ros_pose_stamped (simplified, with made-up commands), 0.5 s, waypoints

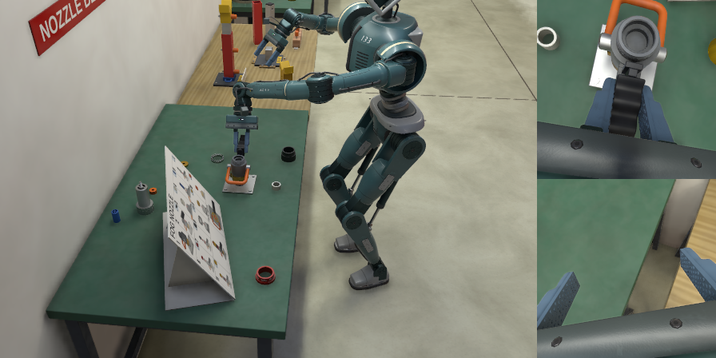R 441 -295 231, 65 17 -74, 26 -97 1, 110. L 610 216 114, 14 51 -85, 96 -29 -1, 25. Base. Camera 783 1747 1114, -14 -79 -59, -98 18 -1
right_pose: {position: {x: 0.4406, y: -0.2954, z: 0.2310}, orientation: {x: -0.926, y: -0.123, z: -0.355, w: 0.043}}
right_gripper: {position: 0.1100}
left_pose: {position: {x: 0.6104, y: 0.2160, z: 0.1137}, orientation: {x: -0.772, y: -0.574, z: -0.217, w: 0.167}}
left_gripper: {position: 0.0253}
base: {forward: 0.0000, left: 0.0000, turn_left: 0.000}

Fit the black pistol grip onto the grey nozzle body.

right_pose: {position: {x: 0.4405, y: -0.2954, z: 0.2313}, orientation: {x: -0.926, y: -0.123, z: -0.355, w: 0.043}}
left_pose: {position: {x: 0.6109, y: 0.2159, z: 0.1024}, orientation: {x: -0.772, y: -0.574, z: -0.216, w: 0.166}}
left_gripper: {position: 0.0013}
base: {forward: 0.0001, left: 0.0001, turn_left: 0.000}
